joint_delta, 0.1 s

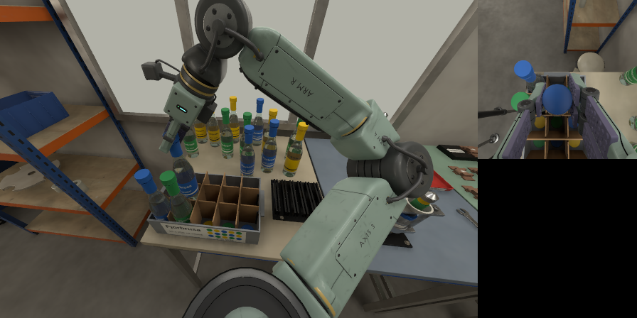R joints 48 103 -44 119 -50 85 -2, 520 197 294, 1 57 -82, 100 -1 0, 30. Torso joints 611. Base. Head 6 42. Camera 239 9 507, 74 8 -67, 11 -99 0

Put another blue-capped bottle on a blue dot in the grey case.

R509463473547469481504470 B500500500 E500500
